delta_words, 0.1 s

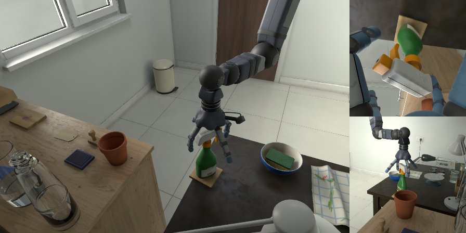R 80 557 556, 0 100 0, -91 0 -42, 124, tips 0 -66 147, 115 0 129, 0 75 147, -115 0 129. Base. Camera 745, -5 62 79, 100 8 0

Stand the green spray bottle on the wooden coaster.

R right 1 close 4t500501500i499500500m500495500r501500500 B500500500
